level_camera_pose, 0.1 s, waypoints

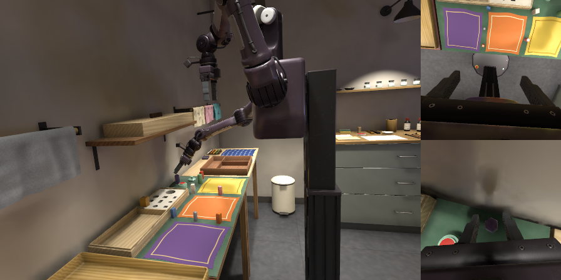R -252 434 1479, -64 77 -5, -8 0 100, 42. L 2 -7 996, 0 100 0, 27 0 96, 110. Base. Camera 519, -1 17 99, 100 7 0
R437609620436577495492500600042 L501498499500600500527500596110 B500500500

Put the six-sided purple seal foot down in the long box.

R437617619436577495493500600038
